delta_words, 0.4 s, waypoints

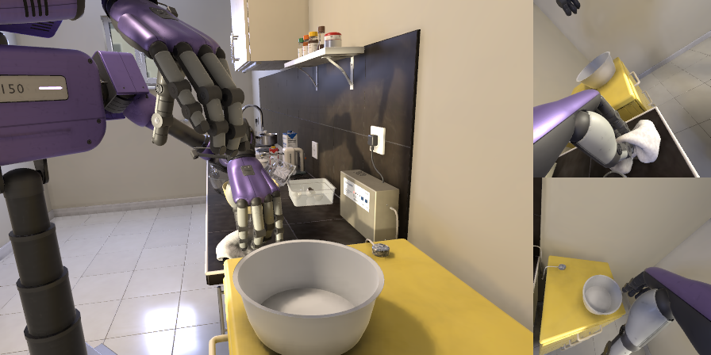R -132 73 613, 0 100 0, 81 0 -58, 168, tips 26 -18 216, 37 182 218, 7 183 219, -22 184 213, -49 181 180. L -77 420 919, 0 100 1, -34 -1 94, 14, tips 26 -53 217, 38 -89 220, 7 -98 220, -22 -89 213, -49 -155 191. Camera 1367, -1 25 97, 100 4 0

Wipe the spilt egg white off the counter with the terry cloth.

R away 1 L down 13 tipaway 0 close 14t503471491i498515494m501507496r500500500l501500500
